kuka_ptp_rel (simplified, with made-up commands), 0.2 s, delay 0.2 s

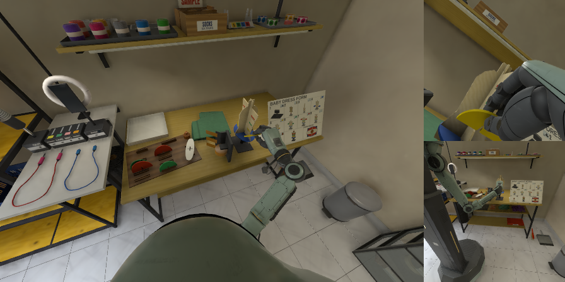R joints 58 16 105 77 -67 -56, 580 -349 1009, 81 9 -58, 58 4 82, 0, tips 19 46 148, 30 64 150, 6 64 149, -14 52 67. Torso joints 564. Base. Head -11 48. Camera 108 -16 1543, 66 -13 -74, -19 -98 0

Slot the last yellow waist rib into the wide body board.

PTP_REL {A1 -0.03, A2 0.02, A3 -0.06, A4 -0.02, A5 0.02, A6 -0.02}
SET_thumb({thumb_x -1.6, thumb_y -0.1, thumb_z 0.0})
SET_middle({middle_x 0.4, middle_y 1.4, middle_z 0.9})
